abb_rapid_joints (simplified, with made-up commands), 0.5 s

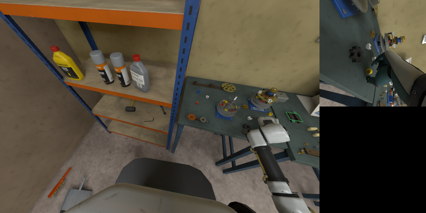R joints -3 41 98 -3 -56 14, 447 -552 20, 3 -58 -82, 99 -10 11, 20, tips 16 22 124, 15 71 125, 7 43 74, -10 40 66, -22 39 60. Torso joints 360. Base. Head 9 51. Camera 79 6 604, 60 10 -79, 15 -99 -1
MoveAbsJ [-2.8,41.3,97.6,-2.9,-55.9,14.2], v10, fine, tool0;
g_MoveTo 20.1;
Set_thumb [16.1,22.2,124.3];
Set_index [15.2,71.2,124.8];
Set_middle [6.5,43.5,74.0];
Set_ring [-9.6,40.4,66.0];
Set_little [-21.5,39.2,59.6];
Set_torso [359.9];
Set_base [0.0,0.0,0.0];
Set_head [8.8,50.7];

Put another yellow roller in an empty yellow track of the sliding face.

MoveAbsJ [14.3,32.7,86.9,-8.1,-80.8,40.9], v150, fine, tool0;
g_MoveTo 20.7;
Set_thumb [15.4,22.3,124.3];
Set_index [15.0,71.2,124.7];
Set_middle [6.5,43.3,73.4];
Set_ring [-9.7,40.4,66.2];
Set_little [-21.4,39.2,58.9];
